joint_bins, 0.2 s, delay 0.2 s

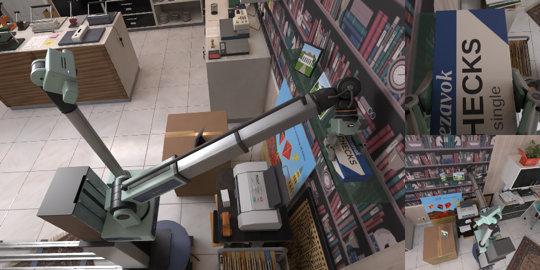R joints -10 115 249 249 -49 -114 -101, 906 -4 1433, 2 -69 -72, -100 -1 -1, 79. Torso joints 698. Base. Camera 490 -423 2116, -7 63 -77, 100 0 -10

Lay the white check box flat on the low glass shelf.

128 126 127 127 129 129 129 203 128 128 128 128
